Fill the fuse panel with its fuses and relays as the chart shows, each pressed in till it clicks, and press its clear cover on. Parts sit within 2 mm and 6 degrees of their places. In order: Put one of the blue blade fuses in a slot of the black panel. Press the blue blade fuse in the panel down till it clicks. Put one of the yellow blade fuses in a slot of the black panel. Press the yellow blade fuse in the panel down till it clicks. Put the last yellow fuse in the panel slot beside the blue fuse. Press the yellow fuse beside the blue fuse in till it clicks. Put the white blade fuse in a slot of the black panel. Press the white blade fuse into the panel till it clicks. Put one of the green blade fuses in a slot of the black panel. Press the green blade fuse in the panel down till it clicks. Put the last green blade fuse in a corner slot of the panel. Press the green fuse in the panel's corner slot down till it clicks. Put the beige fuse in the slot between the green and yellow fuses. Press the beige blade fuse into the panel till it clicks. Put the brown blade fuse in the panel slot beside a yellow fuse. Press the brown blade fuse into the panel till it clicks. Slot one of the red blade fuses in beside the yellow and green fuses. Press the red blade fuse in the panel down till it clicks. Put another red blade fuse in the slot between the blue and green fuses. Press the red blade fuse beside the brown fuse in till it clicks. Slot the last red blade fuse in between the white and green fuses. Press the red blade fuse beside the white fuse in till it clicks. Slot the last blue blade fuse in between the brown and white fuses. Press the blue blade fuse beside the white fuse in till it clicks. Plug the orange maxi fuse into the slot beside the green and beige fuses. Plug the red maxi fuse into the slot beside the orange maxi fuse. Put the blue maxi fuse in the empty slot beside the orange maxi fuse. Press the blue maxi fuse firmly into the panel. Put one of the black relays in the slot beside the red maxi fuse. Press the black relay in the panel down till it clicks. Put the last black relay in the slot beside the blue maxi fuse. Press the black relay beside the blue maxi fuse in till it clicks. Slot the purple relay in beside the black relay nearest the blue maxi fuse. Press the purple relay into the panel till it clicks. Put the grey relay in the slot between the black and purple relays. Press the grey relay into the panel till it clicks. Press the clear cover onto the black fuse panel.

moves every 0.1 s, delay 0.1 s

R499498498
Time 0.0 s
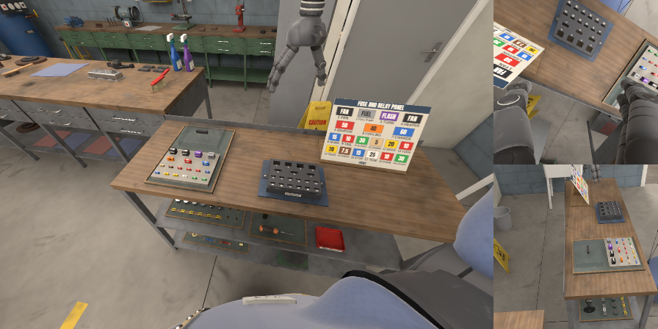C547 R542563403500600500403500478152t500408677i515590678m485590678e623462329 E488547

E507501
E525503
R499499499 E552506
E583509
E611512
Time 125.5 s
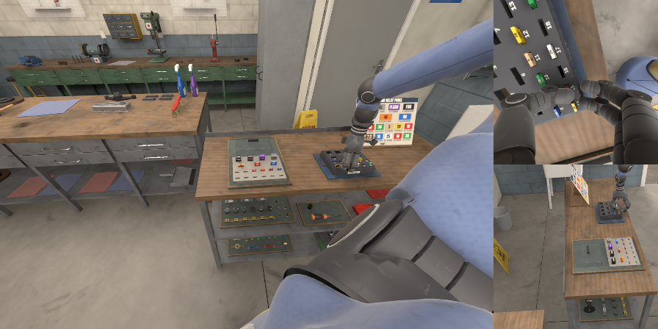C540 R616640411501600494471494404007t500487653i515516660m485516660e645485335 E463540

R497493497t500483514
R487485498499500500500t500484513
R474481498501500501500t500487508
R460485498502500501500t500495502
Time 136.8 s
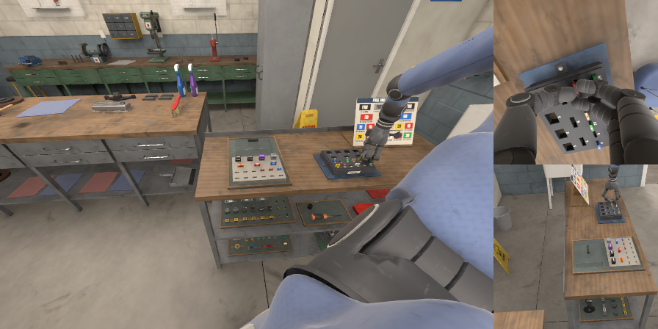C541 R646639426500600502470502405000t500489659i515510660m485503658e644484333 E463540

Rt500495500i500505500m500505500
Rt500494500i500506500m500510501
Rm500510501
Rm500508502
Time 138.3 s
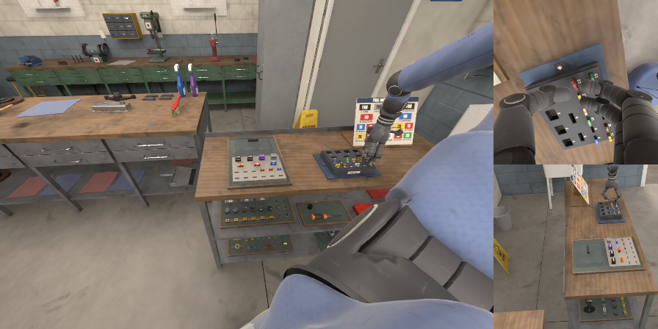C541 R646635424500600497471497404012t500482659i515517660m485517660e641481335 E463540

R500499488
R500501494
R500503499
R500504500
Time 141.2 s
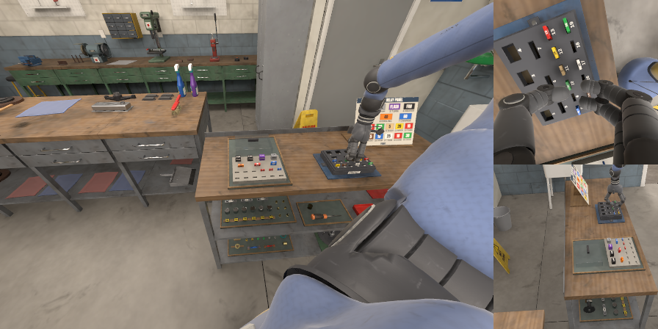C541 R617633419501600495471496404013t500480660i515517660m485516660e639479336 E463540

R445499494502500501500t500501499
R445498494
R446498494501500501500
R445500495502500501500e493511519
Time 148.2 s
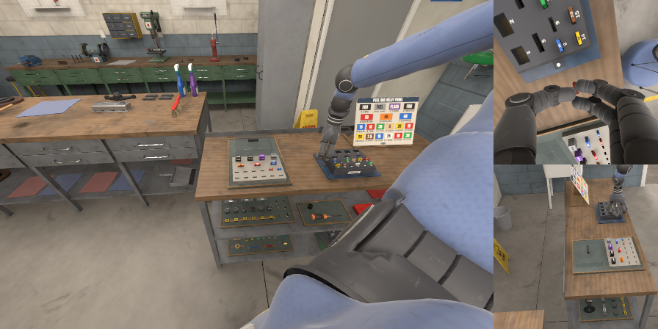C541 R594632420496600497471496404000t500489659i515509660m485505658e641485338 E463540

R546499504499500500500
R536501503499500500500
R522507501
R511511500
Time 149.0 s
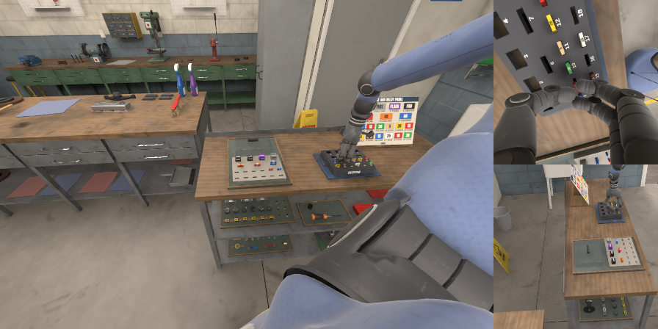C541 R614636422495600495470494405000t500489659i515509660m485505658e643486336 E463540

hold
hold
R499499499
hold
R499498499
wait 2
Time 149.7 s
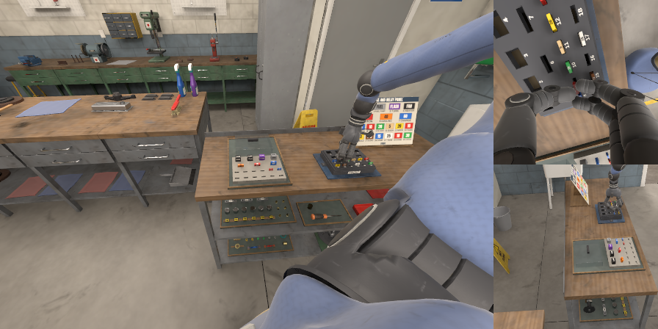C541 R613636422495600495470494405000t500489659i515509660m485505658e643486337 E463540

Rt500504497m500499500
Rt500507496i500493497m500497499
Rt500507495i500493496m500497498
Rt500508495i500492496m500497498
hold
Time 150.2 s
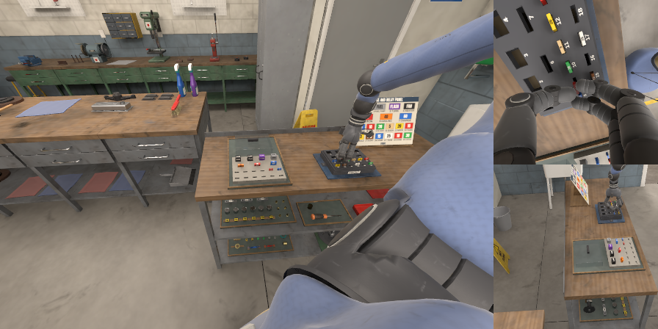C541 R613636422495600495470494405000t500489659i515509661m485503658e643486337 E463540

hold
R500499499498500499500
R501500499495501498500
R501502499496501498500
R500503499
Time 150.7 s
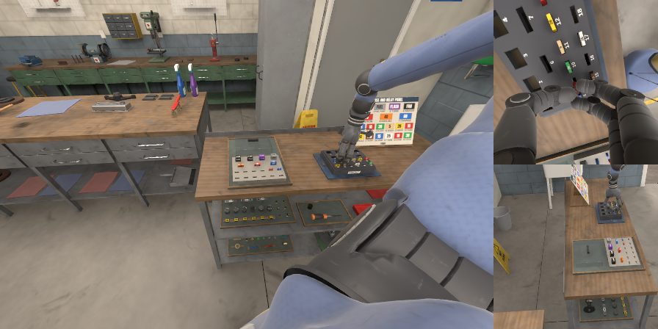C541 R614637423497600491469491405000t500489659i515509661m485503658e641487341 E463540

R501501498
R501500498
R500501498
hold
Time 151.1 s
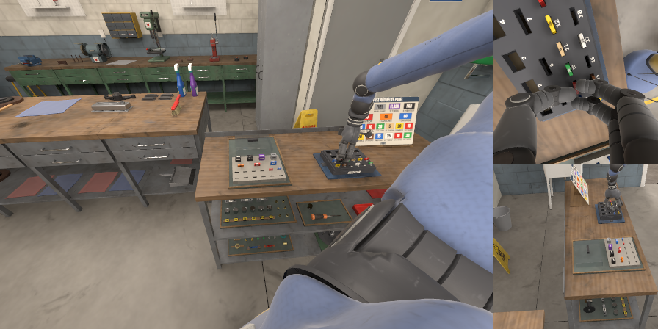C541 R614638422497600491469490405000t500489659i515509661m485503658e641487341 E463540

R499500498
hold
hold
hold
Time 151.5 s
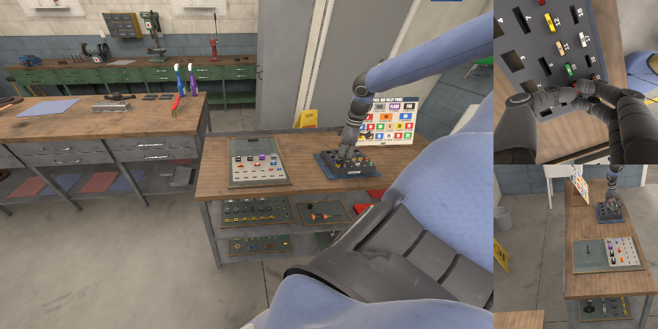C541 R614638422497600491469490405000t500489658i515509661m485503658e641488341 E463540

Rt500504498i500495498m500499500
Rt500501500i500499500m500499500
Rt500498500i500502500m500502500
Rt500497500i500503500m500503500
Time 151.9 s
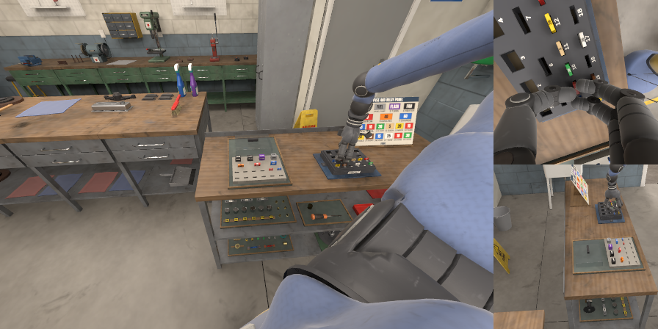C541 R614638422497600491469490405000t500489659i515509661m485503658e641488341 E463540

R500499499t500496500i500505500m500505500
Rt500493500i500507500m500510501
Rt500496500m500510502
hold
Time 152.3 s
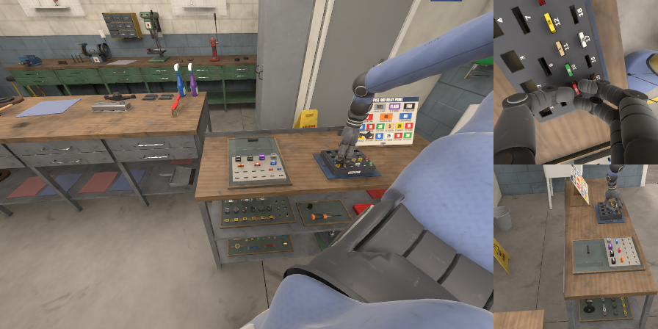C541 R614639422497600491469490405007t500483659i515515661m485510658e641488341 E463540

Ri500501499m500504501
Rm500502501
hold
hold
R500493498m500501500
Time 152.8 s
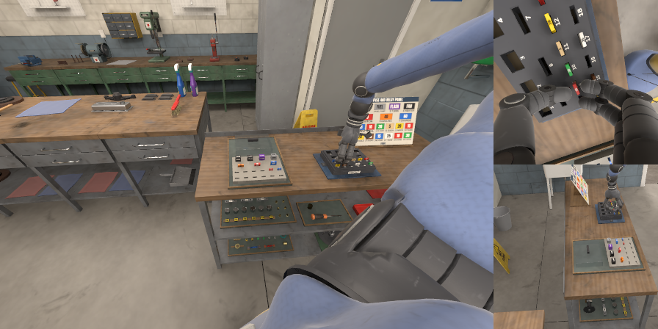C541 R614639422497600491469490405011t500482659i515517660m485516660e641488341 E463540

R500488498
R499489496500499499500
R499493494500498498500
R500495489501498498500e496494499
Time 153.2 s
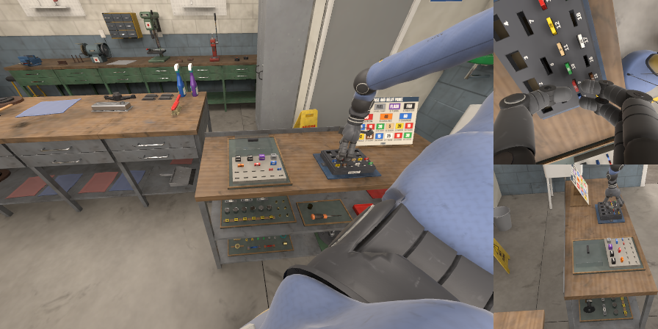C541 R614635422498600491470491405012t500482659i515517660m485516660e640485340 E463540

R501496485501498498500
R501498488
R500502495
R499504499
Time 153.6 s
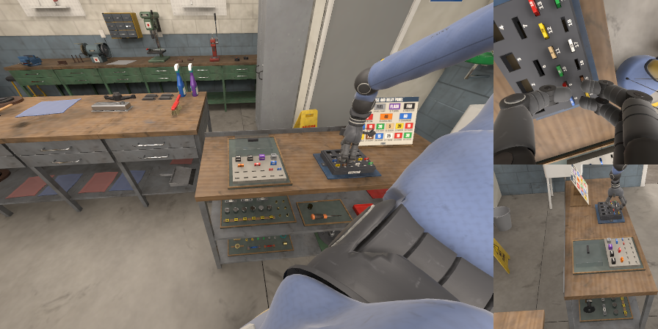C541 R614634418501600492472492404012t500482659i515517660m485516660e640482338 E463540

R499504499
R499504499
R500504499t500499501
R500505499
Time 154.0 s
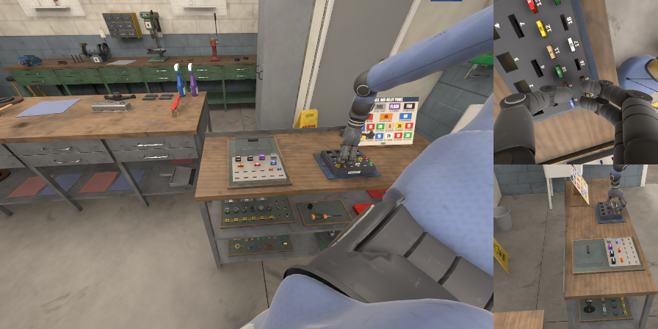C541 R614637418501600492472492404010t500484657i515517660m485516660e640483339 E463540

R500506499
R500507499t500497503
R500508499t500495505
R500510498t500494506
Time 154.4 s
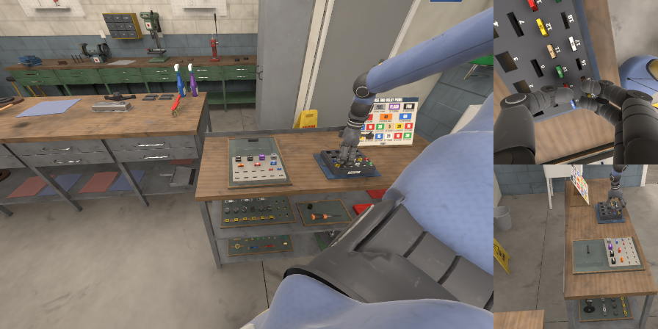C540 R614638419501600492472493404009t500485655i515517660m485516660e640484340 E463540

R500511497t500493507
R500513496t500492508
R500515496t500491509
R500515496t500491510
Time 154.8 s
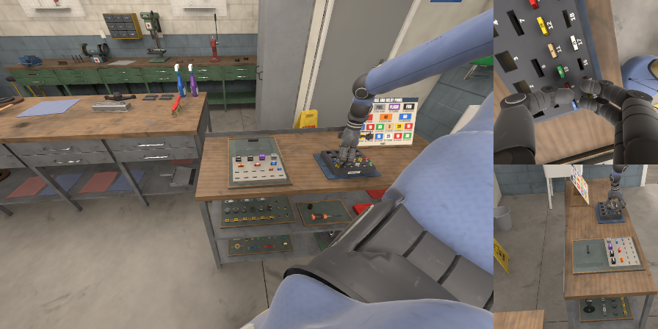C540 R614639419501600493472494404008t500485655i515516658m485516660e641485341 E463540

Rt500490510i500500502
Rt500489511
R500513497t500488512i500501503
R500511497t500487512
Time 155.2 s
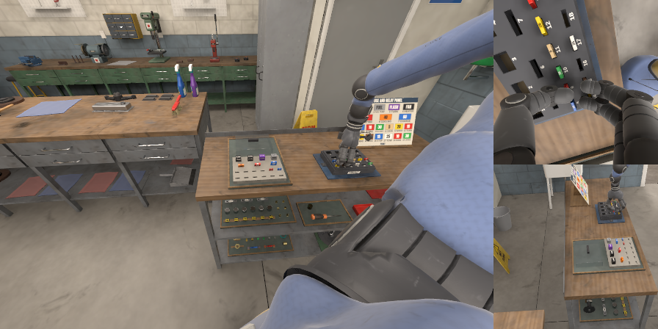C540 R615639420501600493472494404008t500485655i515516658m485516660e641486341 E463540

R500503497t500486512i500501503
R497494497t500485512i500501503
R487485497500500500500
R473480496502500500500t500488507i500500499
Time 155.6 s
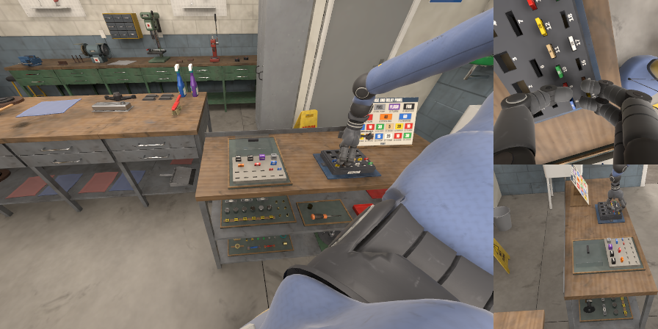C540 R614638419501600493472493404013t500481661i515517661m485516660e640484340 E463540

R458484494504500501500t500498500
R450492493504500501500t500508493
R446498494505500501500t500511492i500500499
R444500495505500501500
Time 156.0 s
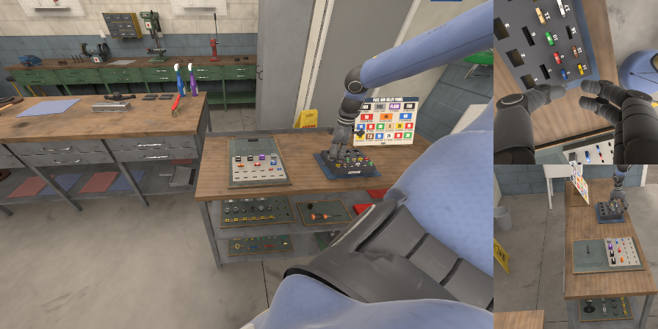C541 R595632416501600498472499404018t500476663i515517660m485516660e640483339 E463540

R444499494506500501500t500504497
R444499494506500501500e494511518
R443498493505500501500
R443498494505500501500
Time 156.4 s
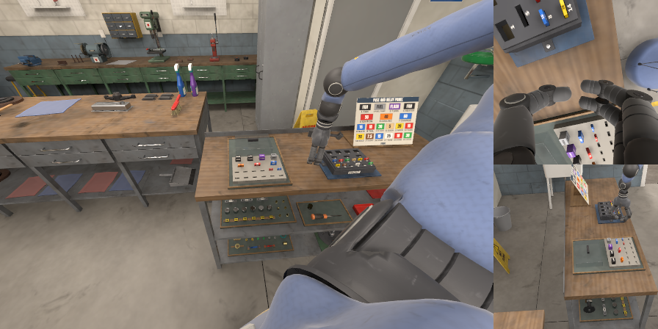C541 R574633415500600506472506404012t500482659i515517660m485516660e638486344 E463540

R444499494506500501500
R446500494506500501500
R450499495505500502500e486516526
R453499495504500502500e482511525
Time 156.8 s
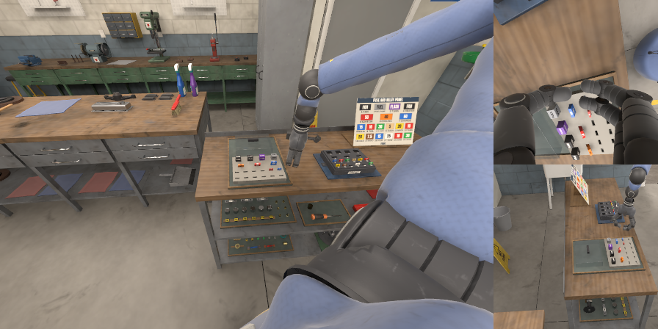C541 R547633412500599515472515405012t500482658i515517660m485516660e629491358 E463540

R457503495504499501500
R460510495504499501500
R470514496504500501500e481512522
R485517498e496521516
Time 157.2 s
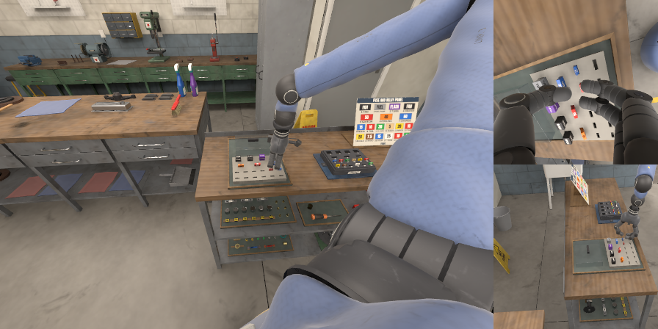C541 R531635411499598520472519406012t500482658i515517660m485516660e618491367 E463540

R496513499
R500506499
R500500498
hold
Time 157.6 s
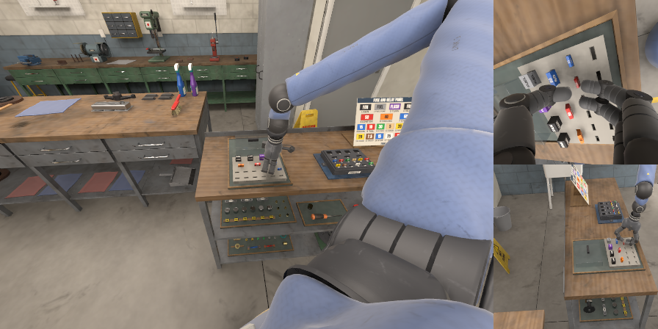C541 R527641410498598522471521406012t500482658i515517660m485516660e615495371 E463540

hold
hold
hold
hold
hold
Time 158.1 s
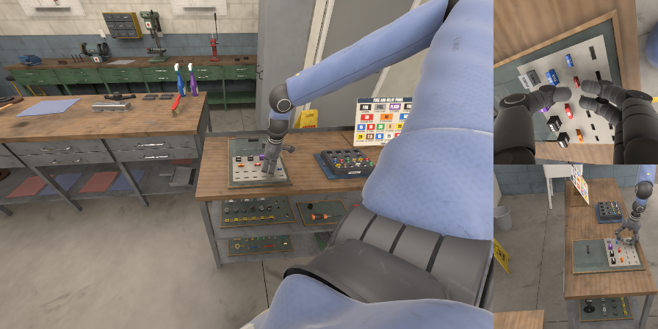C541 R527641410498598522471521406012t500482658i515517660m485516660e615495371 E463540

R500498498
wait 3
R500502500
R500506501
R500508500
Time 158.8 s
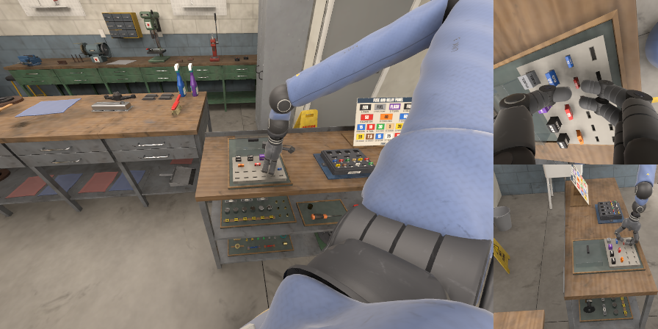C541 R527642411498598522472521406012t500482658i515517660m485516660e615496372 E463540

R500507499
R500505498
R500504496
hold
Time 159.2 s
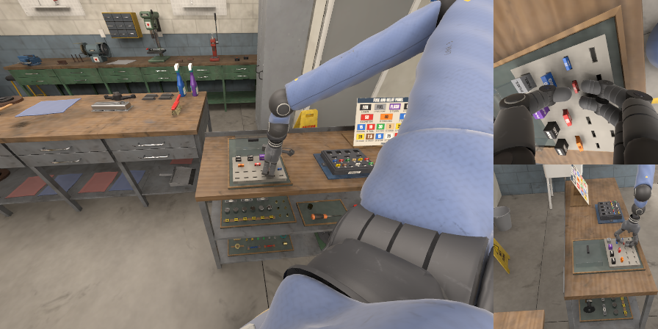C541 R527645410498598522471521406012t500482658i515516659m485516660e615498373 E463540

hold
Rt500503500i500497501m500496500
Rt500504500i500496501m500495500
Rt500504500
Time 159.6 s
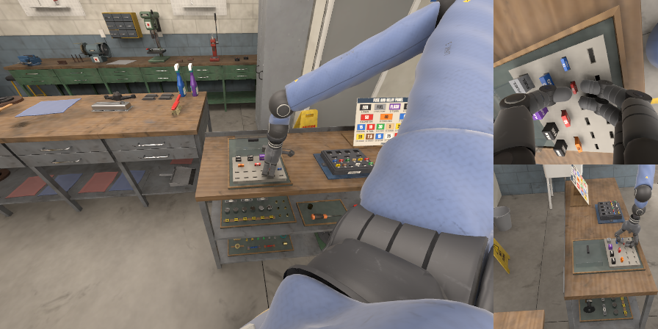C541 R527645410498598522471521406007t500484659i515514660m485514660e615498373 E463540

Rt500504500i500495500m500495500
Rt500504500i500495500m500495500
Rt500504500i500495500m500495500
Rt500499500i500499500m500499500
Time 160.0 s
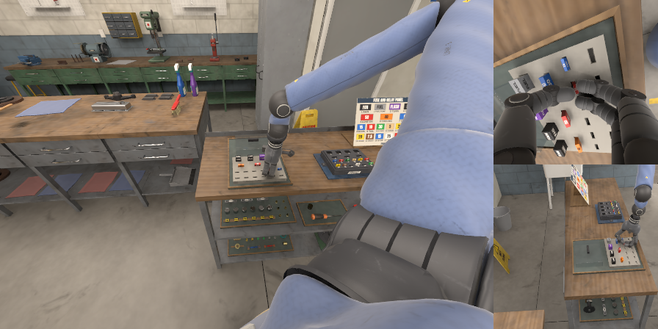C541 R527645410498598522471521406000t500488659i515509660m485508660e615498373 E463540

Rt500500499i500500499m500500499
Rt500501498i500499499m500500499
Rt500502499
Rm500499500
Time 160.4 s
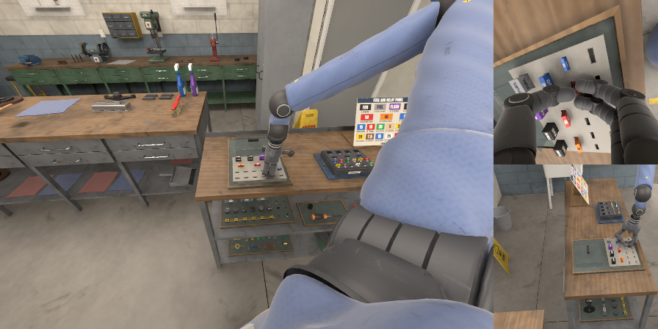C541 R527645410498598522471521406000t500488658i515509660m485508659e615498373 E463540

hold
R500492497
R500483495
R501473496
R504468498i500498499
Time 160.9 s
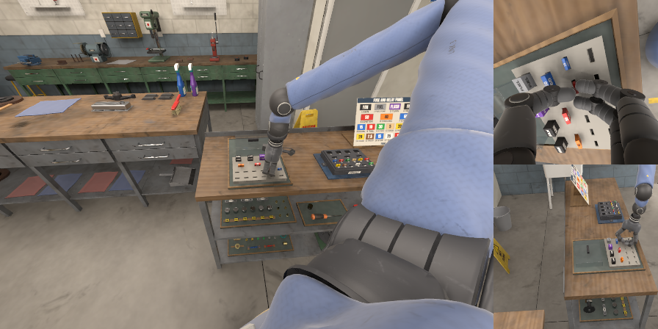C541 R527641409498598522471521406000t500488658i515509660m485507659e617495370 E463540

R515473499499500500500
R528483500498500500500t500502499e532506477
R535493501497500500500m500499500e525497476
R539498501497500500500i500497499e512478474
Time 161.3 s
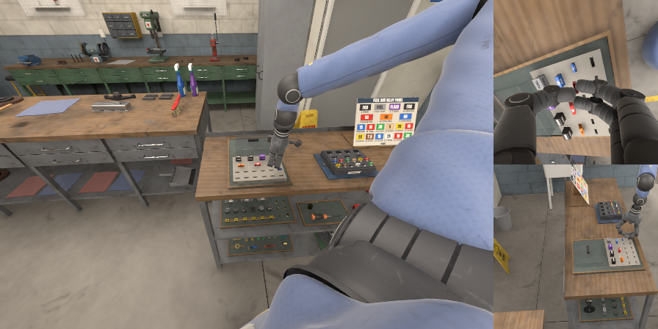C541 R536632410497598520472519406000t500488658i515509660m485507659e628493360 E463540

R542498501497500500500i500498499e503466471
R549497501497501500500e509474469
R554497502497501500500m500501500e519488469
R556498502496500500500e521495471
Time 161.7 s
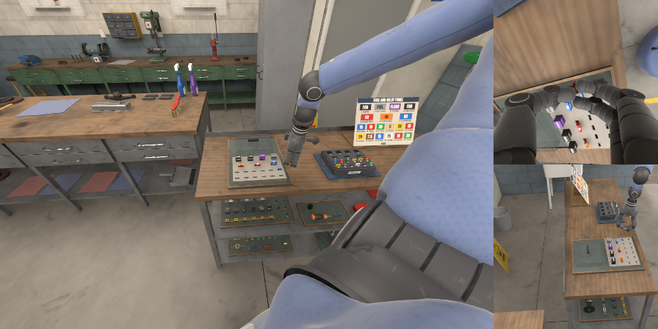C541 R556632411497599515471514405000t500488658i515509660m485506659e634482346 E463540

R556499502496500500500e516495475
R555498502496501500500
R553497502497500499500
R554498501497500499500
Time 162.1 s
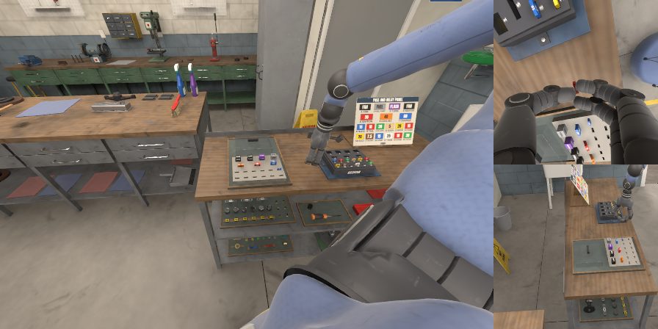C541 R579632413496599509471508405000t500488658i515509660m485507659e639479335 E463540

R554498501496500500500
R554498501496501500500
R555498502497501499500
R554498502497500499500e499497497
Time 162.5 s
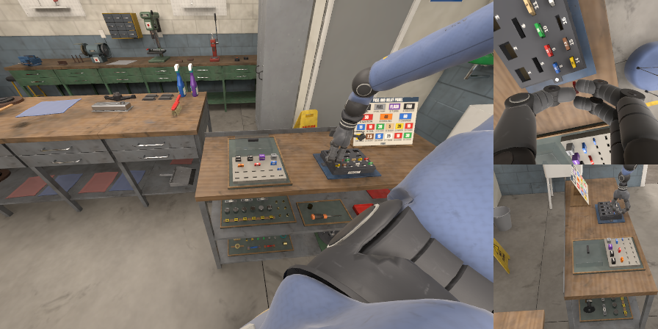C541 R600632414495600504471503404000t500488658i515509660m485507659e641477330 E463540

R554498501496500500500e499499501
R554498501496500500500e500502503
R551499502497500500500
R544500501497500499500
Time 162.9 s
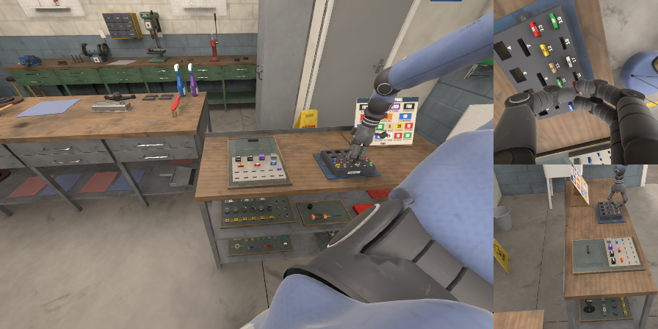C541 R627632415495600498471497404000t500488658i515509660m485507659e641476328 E463540

R533503500498500499500
R518509500
R507511499
hold
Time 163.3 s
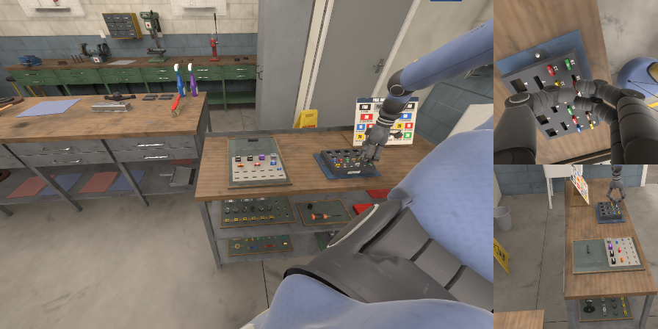C541 R639635416495600495471494405000t500488658i515509660m485507659e642478330 E463540

R500499498
hold
hold
Ri500497499m500499500
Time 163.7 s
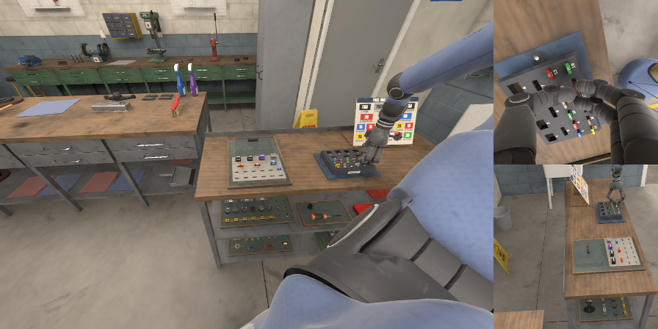C541 R639636416495600496471494405000t500488658i515509660m485507659e642478330 E463540

Rt500503499i500496498
hold
Rm500499500
hold
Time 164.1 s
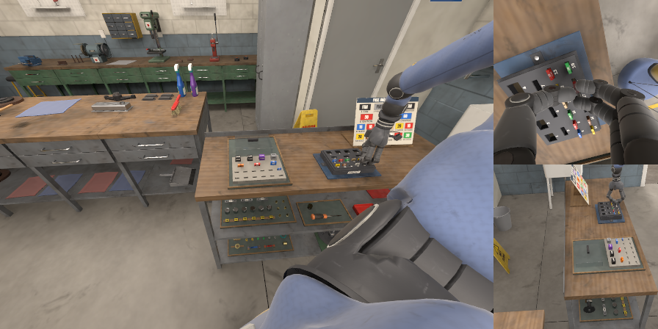C541 R639636416495600496471494405000t500489659i515509660m485506659e642478330 E463540

Rm500499499
R500499499
R500500499504499499500
R499501499507498498500
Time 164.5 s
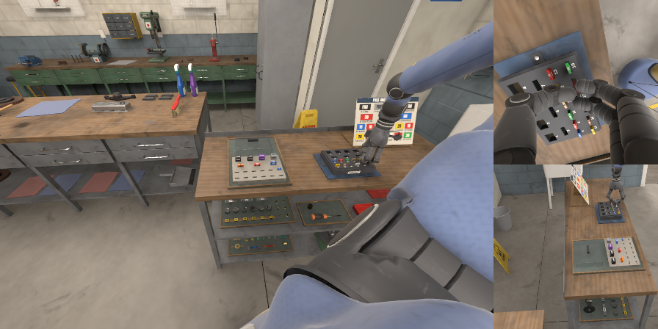C541 R639636416496600498471497404000t500489659i515509660m485505658e642478329 E463540

R499501498
R500501498
R500502499
R500502499
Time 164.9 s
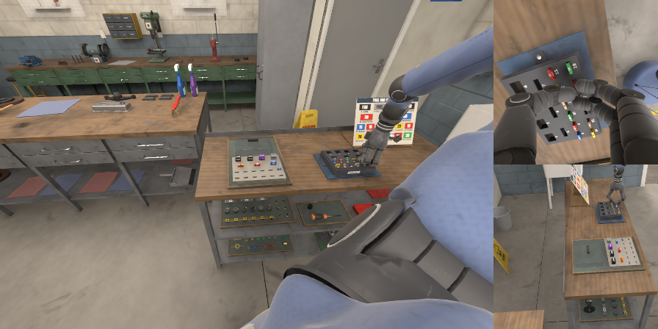C541 R639638416497600502472501404000t500489659i515509660m485505658e643478328 E463540

R499501499
R500501498
R500500498
Rt500504498i500495498m500499500
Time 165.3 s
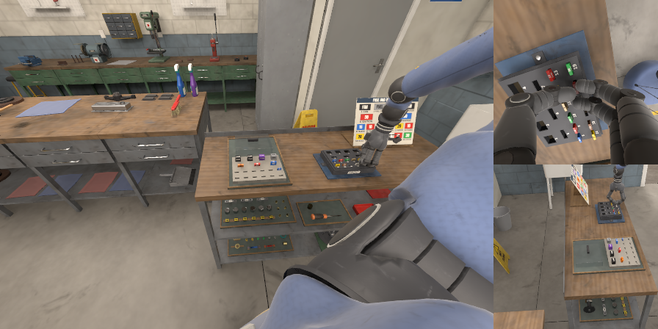C541 R639638416497600502472501404000t500489659i515509660m485505658e644479328 E463540

Rt500505497i500494497
Rt500506497m500498499
Rt500505497i500495497
Rt500501499i500498499m500499500
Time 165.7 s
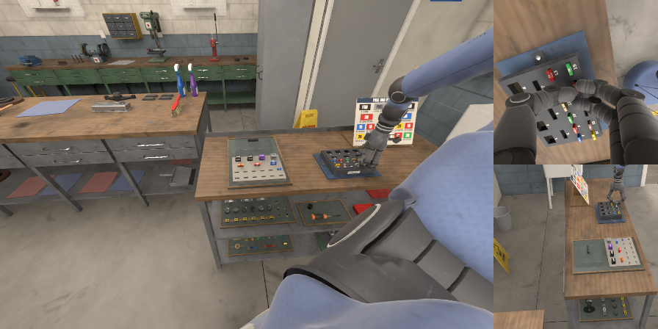C541 R639638416497600502472501404000t500489659i515509660m485504658e644479328 E463540

Rt500499500i500501500m500502500
Rt500497500i500502500m500503500
Rt500496500i500504500m500505500
Rt500495500i500505500m500505500
Rt500496500i500506500m500509501
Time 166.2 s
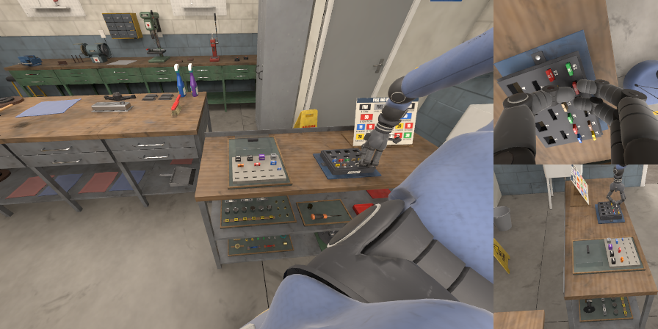C541 R639639416497600501472501404003t500485659i515512660m485508658e644479328 E463540

Rt500497500m500508502
hold
Ri500501500
hold
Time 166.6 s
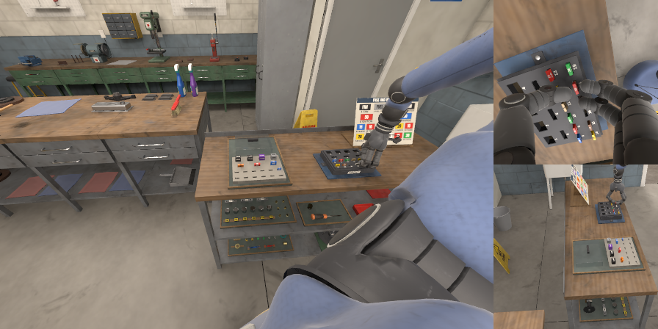C541 R639639416497600502472501404012t500482658i515517660m485516660e644479328 E463540

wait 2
R499493499
R499488498
R499489497498500499500
R499493495495500498500
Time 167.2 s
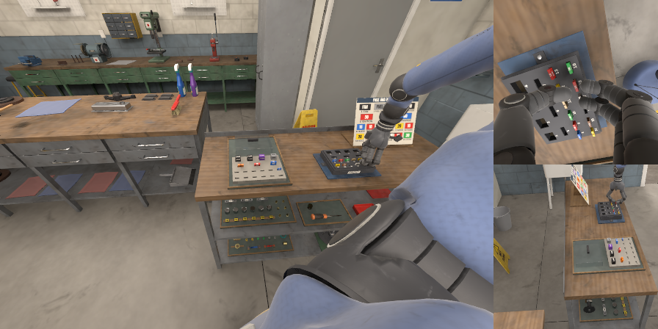C541 R639635416498600500472500404012t500482658i515517660m485516660e642477327 E463540

R500496490493501497500
R501497485493501498500
R501499489
R500502495
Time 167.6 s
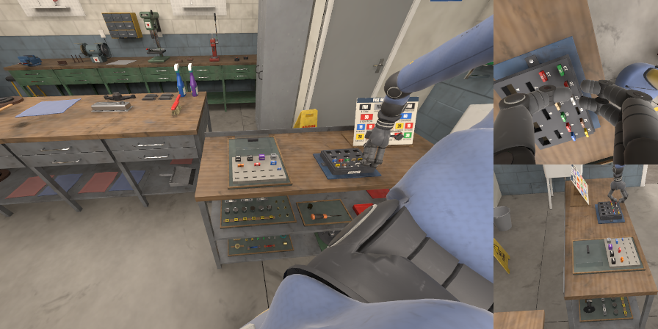C541 R640635411500600492471493404012t500482658i515517660m485516660e639475330 E463540

R500504498
R500504499
R499503500
R499504500
